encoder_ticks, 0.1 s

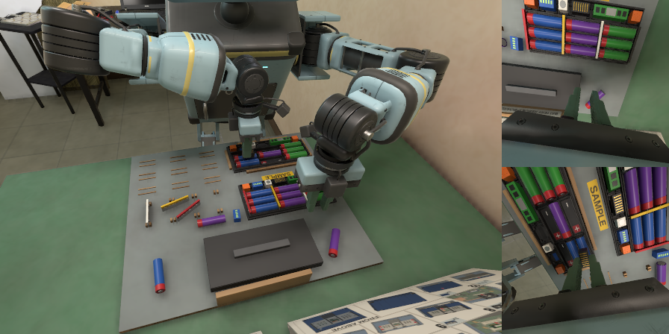R joints 147 11 -103 119 -72 72 11, 348 7 73, 0 0 -100, 100 0 0, 15. L joints 130 27 -90 86 98 -94 60, 564 128 99, 0 0 -100, -1 100 0, 19. Torso joints 342. Base. Camera 879 -70 546, -70 12 -71, 14 99 3
3715,2172,873,3397,1234,2868,2179,15,3532,2355,1018,3027,3158,977,2730,19,342,0,0,2048

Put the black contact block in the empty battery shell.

3722,2080,902,3415,1238,2839,2239,13,3531,2355,1018,3028,3157,978,2731,19,343,0,0,2048
